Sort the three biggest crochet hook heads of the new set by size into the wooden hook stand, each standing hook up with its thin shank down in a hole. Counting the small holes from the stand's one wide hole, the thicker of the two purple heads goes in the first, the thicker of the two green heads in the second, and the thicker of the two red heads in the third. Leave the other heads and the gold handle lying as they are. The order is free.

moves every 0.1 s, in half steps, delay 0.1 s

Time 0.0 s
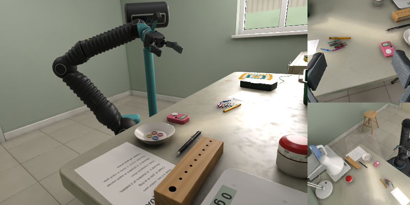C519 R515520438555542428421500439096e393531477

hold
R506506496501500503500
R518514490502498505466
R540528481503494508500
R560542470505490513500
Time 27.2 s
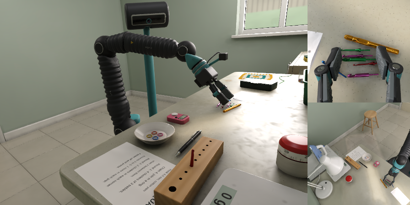C519 R561562418557572461443500418053e442513484

hold
hold
R489500499500504500500
R477500498500506500500
R456502495500512500500
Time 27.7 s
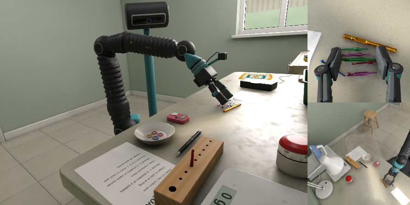C519 R560562418556572460442500419053e442513485

R439504494500516500500
R434504494500516500500
R442508493499514502500
R460514495501512503500
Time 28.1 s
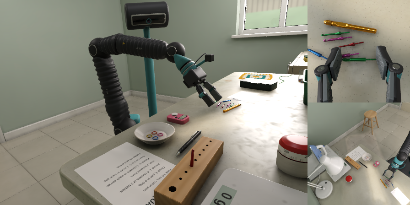C519 R548563417552572455434500425053e434514489

R478514499
R494512499
R498508499
hold
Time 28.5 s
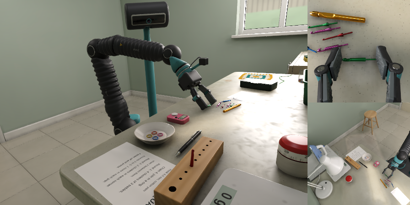C519 R544566417550573453431500427053e431515491

hold
hold
R500500500500500500510
R500500500500500500508
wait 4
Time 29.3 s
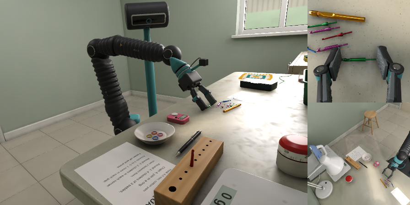C519 R544566417550573453431500427060e431515491

R500498500
R500490500
R500484500500508500500
R500482500500522500500
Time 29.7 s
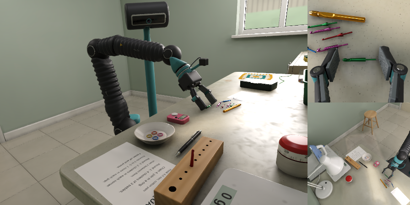C519 R544565417550573453431500427062e431515491

R502486501500538500460
R503492503500552500500
R504496502500562500500
R504496502500568500500
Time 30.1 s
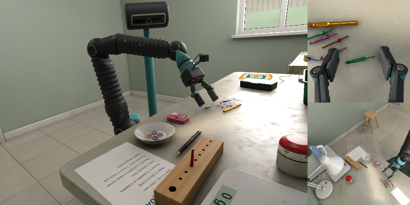C519 R544563417537573442415500447062e434514487

R504498502500572500500
R504498502502574501500
R502498501502574501500
R501500503502574501500
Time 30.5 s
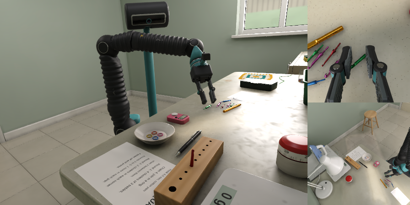C519 R545562417505573432400501494022e449512480

R501500503502574501500
R503500503502574501500
R504500502502570501500
R502500501502558501500
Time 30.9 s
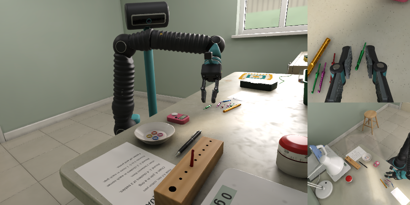C519 R545561418470574440411501545021e468513475

R500500500501540503500
R500500500501520503500
hold
hold
